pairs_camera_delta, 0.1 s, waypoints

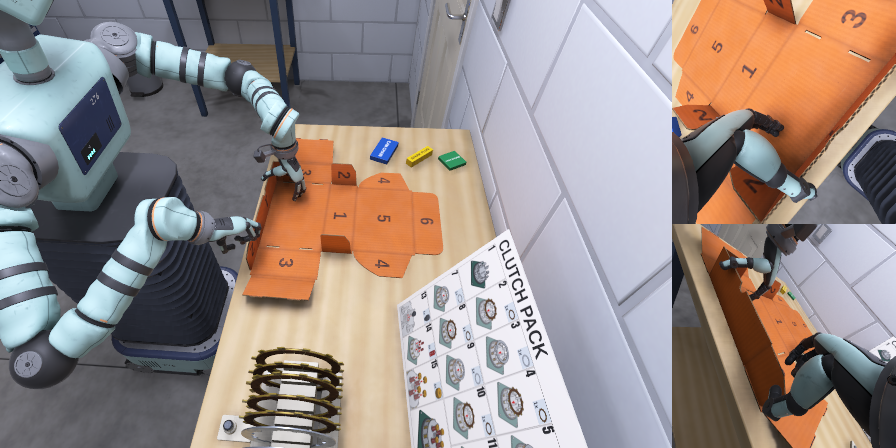R -204 45 839, 14 58 80, 90 -42 14, 21, tips 14 16 91, 14 63 91, 5 36 62. L -148 -96 993, -56 43 71, -80 -49 -33, 81, tips 14 7 103, 17 -89 104, 4 -89 105. Base. Camera 745, -1 -64 -77

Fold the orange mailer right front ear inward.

R: position x=+20 y=+16 z=+18 rotation rx=+0.0 ry=-0.2 rz=+0.0 grip=-1 thumb thumb_x=+0 thumb_y=+0 thumb_z=+0 index index_x=+0 index_y=+0 index_z=+0 middle middle_x=+0 middle_y=+0 middle_z=+0 | L: position x=-2 y=+3 z=+6 rotation rx=+0.2 ry=-1.0 rz=+0.7 grip=-1 thumb thumb_x=+0 thumb_y=-2 thumb_z=+0 index index_x=+0 index_y=+0 index_z=+0 middle middle_x=-1 middle_y=-12 middle_z=-2 | base forward=+0 left=+0 turn_left=+0.0
